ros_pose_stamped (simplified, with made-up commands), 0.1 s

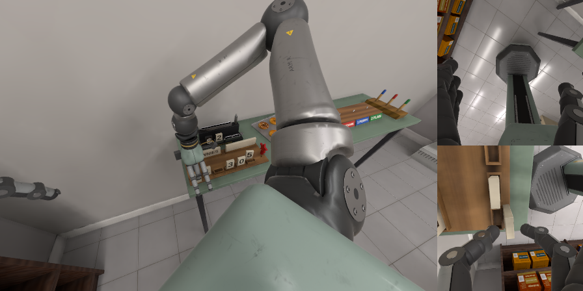R 395 -244 79, -11 5 -99, -91 40 12, 27, tips 0 -23 145, 23 103 129, 0 21 147, -23 102 130. L 392 123 350, 0 0 -100, 0 -100 0, 126, tips 0 76 145, 23 -74 147, 0 -74 147, -23 -74 147. Base. Head -48 46. Camera 108 -61 578, 46 -51 -72, -74 -67 0
right_pose: {position: {x: 0.3953, y: -0.2438, z: 0.0790}, orientation: {x: 0.547, y: -0.835, z: -0.052, w: 0.031}}
right_gripper: {position: 0.0268}
right_thumb: {thumb_x: 0.0000, thumb_y: -0.0232, thumb_z: 0.1451}
right_index: {index_x: 0.0230, index_y: 0.1026, index_z: 0.1292}
right_middle: {middle_x: 0.0000, middle_y: 0.0214, middle_z: 0.1466}
right_ring: {ring_x: -0.0230, ring_y: 0.1023, ring_z: 0.1295}
left_pose: {position: {x: 0.3923, y: 0.1233, z: 0.3500}, orientation: {x: -1.000, y: -0.001, z: 0.001, w: 0.000}}
left_gripper: {position: 0.1261}
left_thumb: {thumb_x: 0.0000, thumb_y: 0.0757, thumb_z: 0.1449}
left_index: {index_x: 0.0230, index_y: -0.0740, index_z: 0.1466}
left_middle: {middle_x: 0.0000, middle_y: -0.0740, middle_z: 0.1466}
left_ring: {ring_x: -0.0230, ring_y: -0.0740, ring_z: 0.1466}
base: {forward: 0.0000, left: 0.0000, turn_left: 0.000}
head: {pan: -0.836, tilt: 0.804}

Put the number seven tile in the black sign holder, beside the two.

right_pose: {position: {x: 0.3954, y: -0.2439, z: 0.0660}, orientation: {x: 0.549, y: -0.834, z: -0.052, w: 0.028}}
right_gripper: {position: 0.0154}
right_thumb: {thumb_x: 0.0000, thumb_y: -0.0170, thumb_z: 0.1442}
right_index: {index_x: 0.0230, index_y: 0.1029, index_z: 0.1293}
right_middle: {middle_x: 0.0000, middle_y: 0.0137, middle_z: 0.1452}
right_ring: {ring_x: -0.0230, ring_y: 0.1024, ring_z: 0.1293}
left_pose: {position: {x: 0.3922, y: 0.1233, z: 0.3497}, orientation: {x: -1.000, y: 0.000, z: 0.001, w: 0.000}}
base: {forward: 0.0000, left: 0.0001, turn_left: 0.000}
head: {pan: -0.834, tilt: 0.804}
